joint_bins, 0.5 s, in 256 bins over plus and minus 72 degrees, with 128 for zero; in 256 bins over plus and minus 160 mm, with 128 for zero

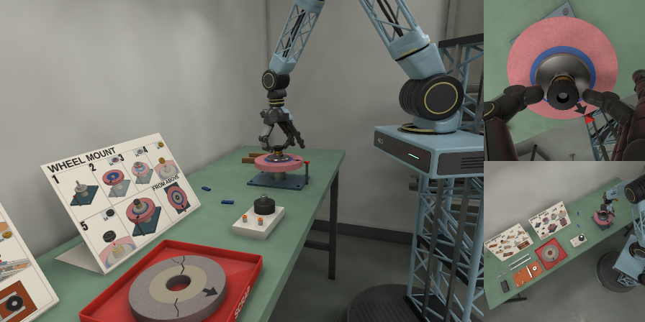R joints 5 26 -29 125 20 34 99, 501 -259 144, -1 -1 -100, -85 -53 1, 53, tips 0 -41 162, 30 105 171, 0 36 163, -30 105 172. Torso joints 556. Camera 636 944 439, 2 -96 -27, -100 0 -6

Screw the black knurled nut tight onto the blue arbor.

143 125 146 128 114 127 66 93 128 134 125 128 138 120 128 126 128 128 133 124 128
